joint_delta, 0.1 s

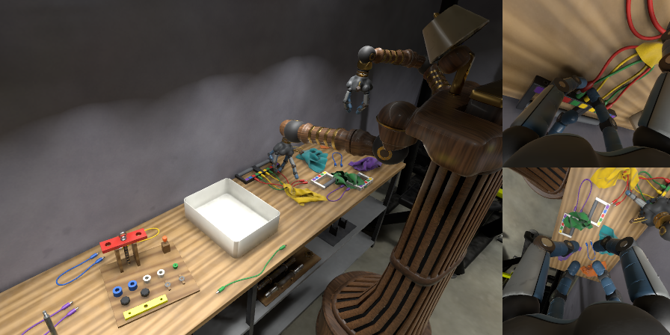R joints 45 105 -72 120 112 -97 91, 537 -127 486, 0 0 -100, 98 -20 0, 44, tips 0 -32 178, 31 0 179, 0 31 178, -32 0 179. L joints 14 78 -109 60 79 -81 57, 801 128 43, -2 27 -96, -99 -11 -1, 162, tips 0 147 155, 15 3 181, 0 -34 132, -14 1 180. Torso joints 398. Base. Camera -479 1331 1170, 66 -52 -54, -59 -81 5

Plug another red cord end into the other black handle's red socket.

R500500500500500500500501t500500500i500500500m500500500r500500500 L494499498494500492503500t500501499i493500497m500500501r507500497 B500500500
